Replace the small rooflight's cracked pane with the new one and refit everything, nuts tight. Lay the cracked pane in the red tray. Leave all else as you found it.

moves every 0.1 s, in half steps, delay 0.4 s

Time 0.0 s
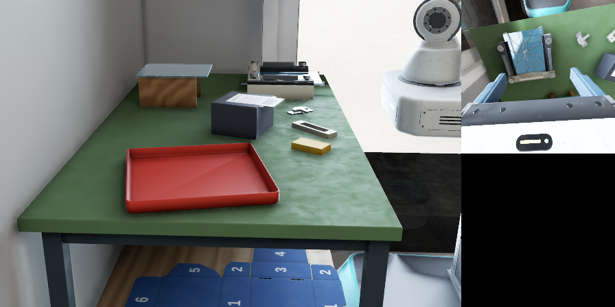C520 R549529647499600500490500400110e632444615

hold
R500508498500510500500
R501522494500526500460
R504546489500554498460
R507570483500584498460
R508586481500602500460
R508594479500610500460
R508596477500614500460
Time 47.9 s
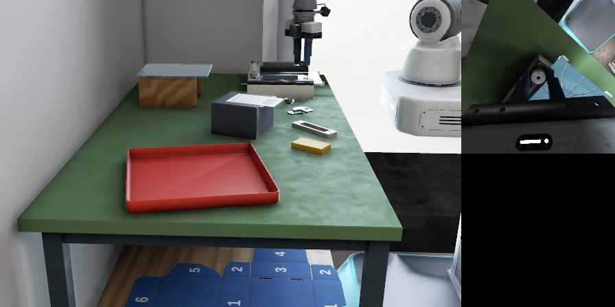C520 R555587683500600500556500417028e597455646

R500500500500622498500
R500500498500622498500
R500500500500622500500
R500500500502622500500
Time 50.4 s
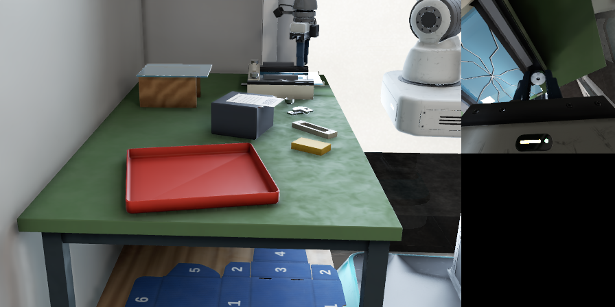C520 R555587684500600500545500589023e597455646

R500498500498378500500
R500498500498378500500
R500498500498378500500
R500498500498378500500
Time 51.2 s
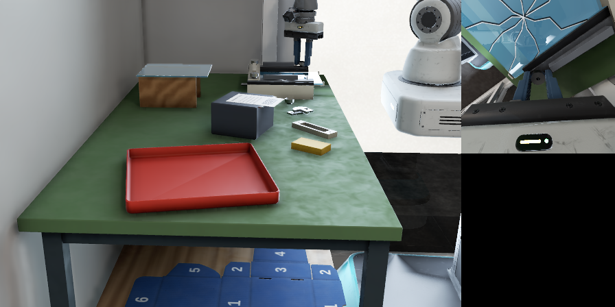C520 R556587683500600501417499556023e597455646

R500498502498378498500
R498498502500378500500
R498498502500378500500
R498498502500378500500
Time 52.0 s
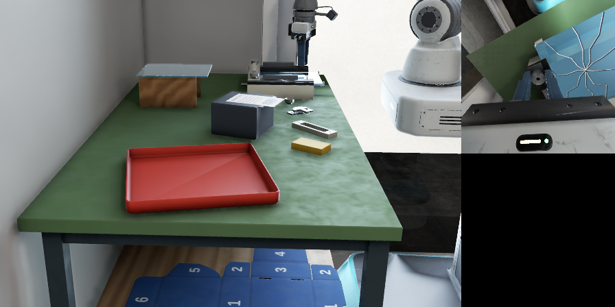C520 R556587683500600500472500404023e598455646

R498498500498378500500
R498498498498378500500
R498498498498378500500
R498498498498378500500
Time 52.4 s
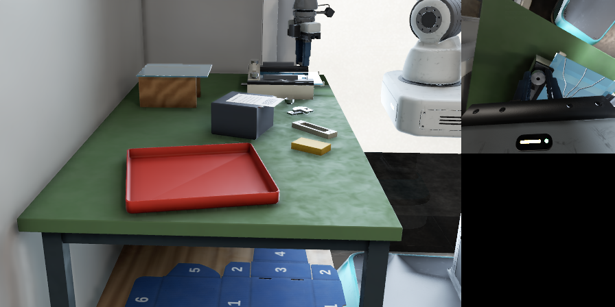C520 R556587684500600501547500412023e598455646

R498498498498378500500
R498498498498386500510
R500498498498428500505
R500498498498472500500
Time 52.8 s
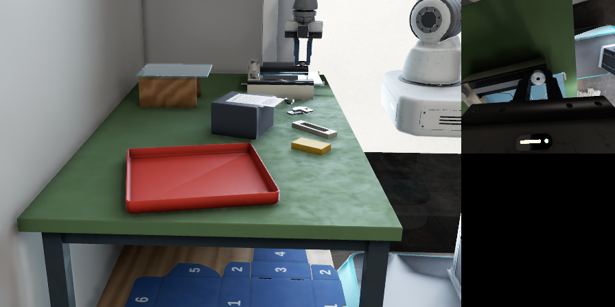C520 R556587684500600501600500492023e598455646

hold
R500500500498508498500
R500500500500550498500
R500500500500594500500
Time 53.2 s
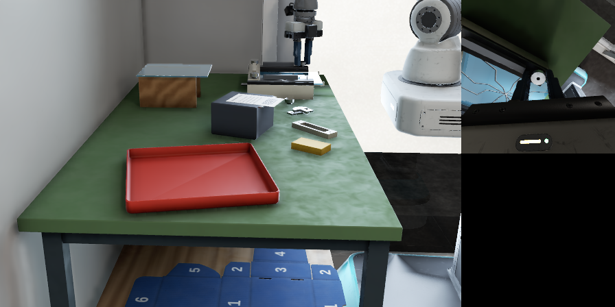C520 R556587684499600501584500554029e598455646

R500500502502618500500
R499500506500624500500
R500500500500622500500
R500500500502622500500
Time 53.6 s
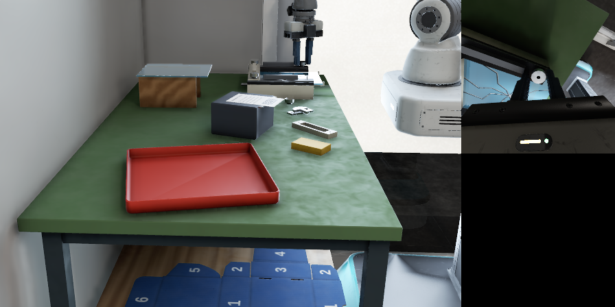C520 R556587683500600500591500543029e597455646

R500500502502622498500
R500500500500622498500
R500500500500622500500
R500500500500622500500
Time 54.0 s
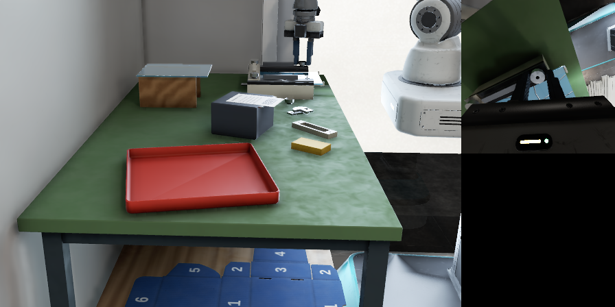C520 R556587683500600500586500449028e598455646

R500500500500622500500
R500500500500622500500
R500500500500622500500
R500500498500622500500
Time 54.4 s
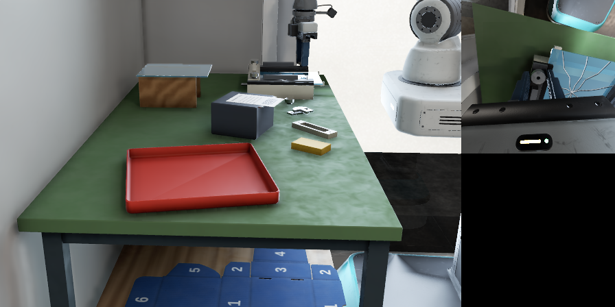C520 R556587684500600500525500403028e598455646

R500498498500622498500
R500498500500622498500
R500500502502622500500
R499500504502622500500
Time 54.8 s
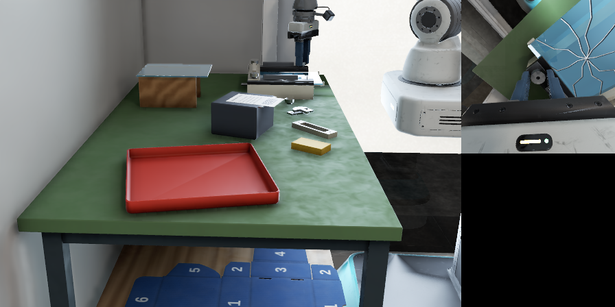C520 R555587684500600500432500426028e598455646

R500500500500622500500
R500500500500622500500
R498500502502622500500
R500500500502622500500
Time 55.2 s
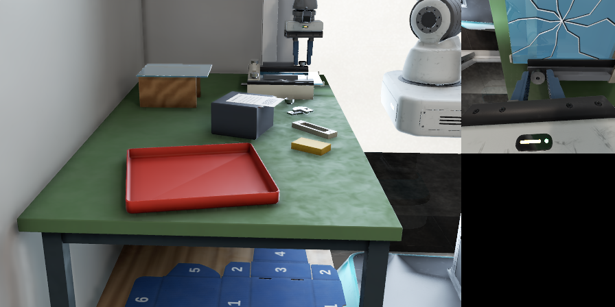C520 R556587683500600500400500495028e598455646

R500498498500622500500
R500500500500622500500
R500500502500622500500
R500500500500612500489
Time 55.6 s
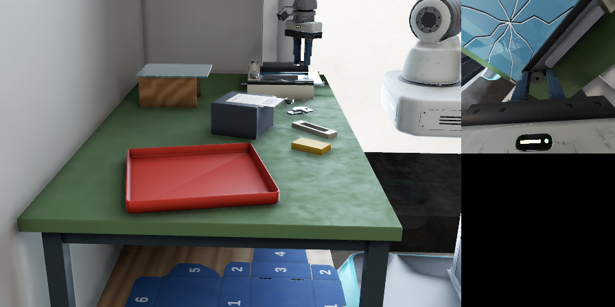C520 R555587684500600500441500581028e597455646

R500500498500572500500
R500500500500528498500
hold
hold
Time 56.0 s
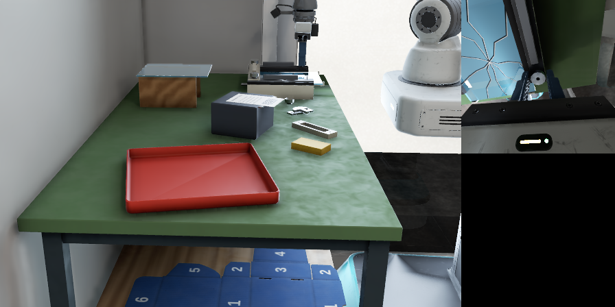C520 R555587684500600500525500597028e598455646

R500500498500500500493
hold
R500500498500500500504
hold
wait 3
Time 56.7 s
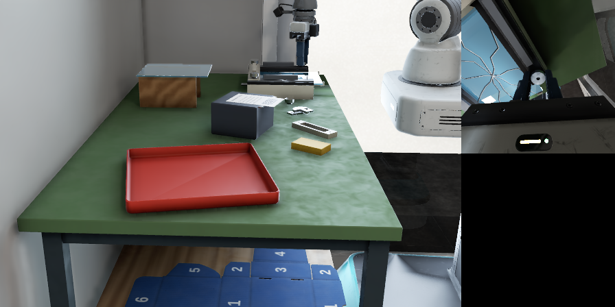C520 R555587684500600500546500589024e598455646

R500500498500450500500
R500500498500400500500
R500500500500380500500
R500500500500378500500
R500500500500378502500
R500500500498378502500
R500500500498378500500
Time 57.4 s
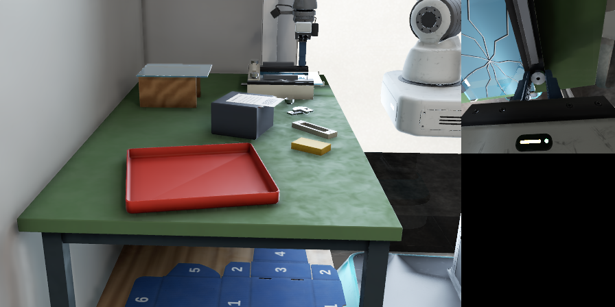C520 R555587683500600500502500600024e597455646

R500500500498378500500
R500500502498378500500
R500500502498378500500
R500500502498380500500
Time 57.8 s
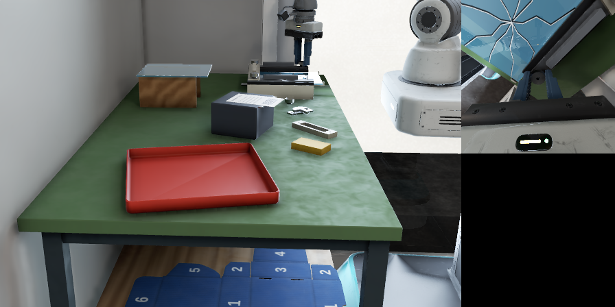C520 R556587683500600500424500565024e598455646

R500500502498380500500
R500500502498378500500
R498500502498378500500
R498500502500378500500
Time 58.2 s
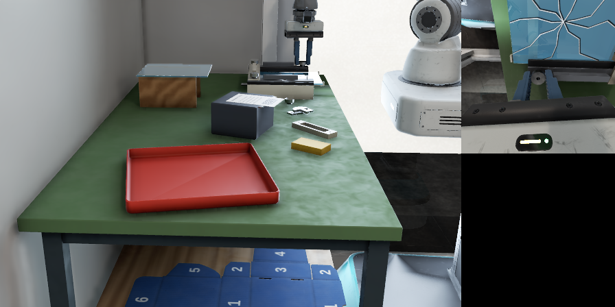C520 R556587683500600500402500482024e598455646

R498500502498378502500
R498500500498378502500
R498500500498378500500
R498500500498378500500
